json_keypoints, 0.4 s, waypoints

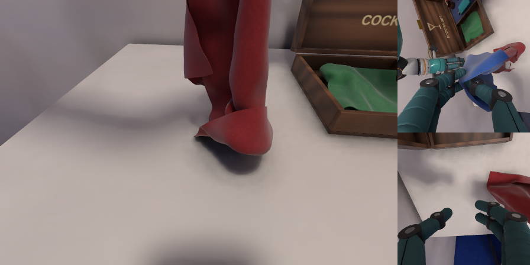R 554 -52 201, 2 17 -98, -100 4 -1, 37, tips 0 -28 145, 12 26 146, -12 27 146. L 367 3 363, 59 -39 -71, -59 40 -70, 0, tips 0 8 146, 12 -4 147, -12 -4 147. Base. Head 6 41. Camera 192 8 184, 75 8 -66, 10 -99 0
{"right": {"points": [551.9, -72.4, 319.5, 582.1, -52.9, 201.5, 525.4, -50.5, 201.1], "thumb": [0.0, -27.5, 145.0], "index": [11.5, 26.2, 146.4], "middle": [-11.5, 26.5, 146.1]}, "left": {"points": [297.2, 49.7, 448.7, 361.5, 7.4, 356.1, 373.3, -0.5, 370.1], "thumb": [0.0, 7.9, 145.8], "index": [11.5, -4.1, 147.0], "middle": [-11.5, -4.1, 147.1]}, "base": [0.0, 0.0, 0.000], "head": [0.100, 0.720]}

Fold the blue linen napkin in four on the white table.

{"right": {"points": [551.7, -72.6, 318.6, 581.9, -53.1, 200.6, 525.0, -50.5, 200.2], "thumb": [0.0, -28.0, 145.3], "index": [11.5, 26.1, 146.5], "middle": [-11.5, 26.6, 146.1]}, "left": {"points": [270.4, -11.0, 478.9, 341.6, -41.3, 386.6, 354.6, -47.0, 400.7], "thumb": [0.0, -17.4, 130.8], "index": [11.5, 15.4, 136.7], "middle": [-11.5, 16.4, 136.1]}, "base": [-0.1, 0.0, 0.000]}
